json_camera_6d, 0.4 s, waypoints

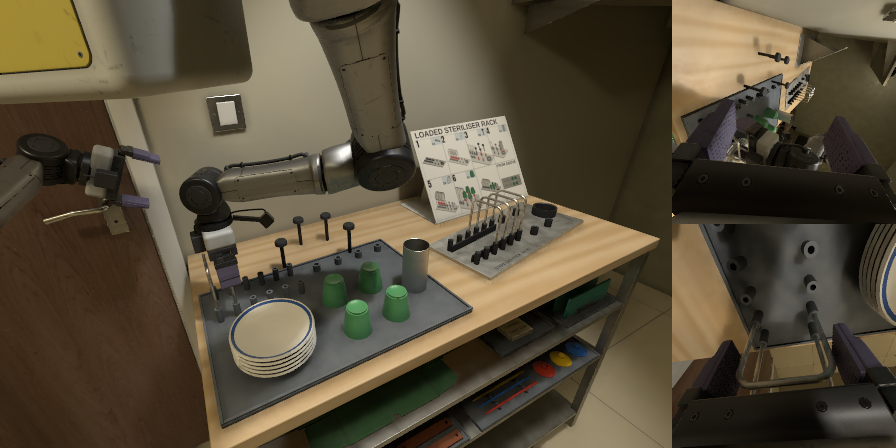R -230 92 677, 6 89 45, 44 38 -81, 94. L -412 -94 710, 78 15 61, 39 -88 -29, 94. Base. Camera 474, -6 -89 -45
{"right": {"position": [-0.230, 0.092, 0.677], "rotation": [0.895, -0.246, 0.372, 0.443, 0.380, -0.812], "gripper": 0.094}, "left": {"position": [-0.412, -0.094, 0.710], "rotation": [-0.491, -0.458, 0.741, 0.387, -0.877, -0.286], "gripper": 0.094}, "base": [0.000, 0.000, 0.000]}

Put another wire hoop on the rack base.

{"right": {"position": [-0.230, 0.091, 0.677], "rotation": [0.895, -0.246, 0.372, 0.442, 0.381, -0.812], "gripper": 0.054}, "left": {"position": [-0.412, -0.094, 0.710], "rotation": [-0.491, -0.459, 0.740, 0.391, -0.875, -0.284], "gripper": 0.094}, "base": [0.000, 0.000, 0.000]}
